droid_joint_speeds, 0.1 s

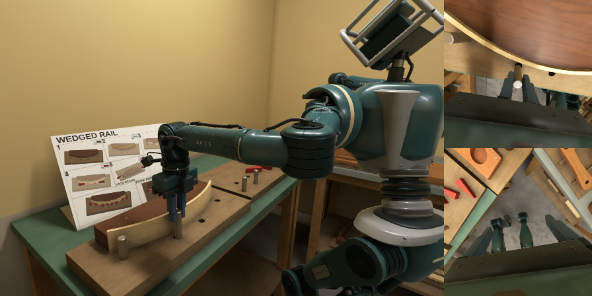R joints 106 42 -88 113 -74 97 -107, 391 -144 251, 0 0 -100, 0 -100 0, 110. L joints 94 138 -96 105 87 -87 1, 73 630 107, 1 0 -100, 56 -83 1, 18. Torso joints 333. Base. Camera -487 716 437, 91 -33 -26, -34 -94 2

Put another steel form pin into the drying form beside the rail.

[0.00, 0.00, 0.00, 0.00, 0.00, 0.00, 0.00, 0.00, 0.00, 0.00, 0.00, 0.00, 0.00, 0.00, 0.00, 1.00, 0.000, 0.000, 0.000, 0.00]
